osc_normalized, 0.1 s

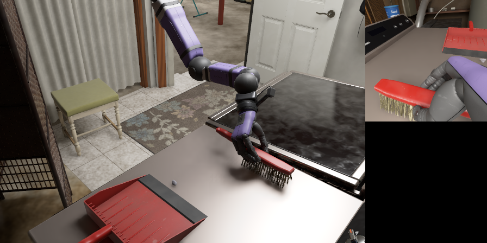R 618 385 60, 44 53 -73, 77 -64 0, 31, tips 15 22 122, 21 69 123, 4 68 123, -13 63 119, -27 67 108. Base. Camera 1339 221 669, -82 -8 -57, -9 100 0

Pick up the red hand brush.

[0.001, -0.006, 0.006, 0.000, 0.000, 0.000, 0.65, 0.000, 0.000, 0.000, 0.000, 0.000, 0.000, 0.000, 0.000, 0.000, 0.000, 0.000, 0.000, 0.000, 0.000, 0.000, 0.000, 0.000, 0.000]
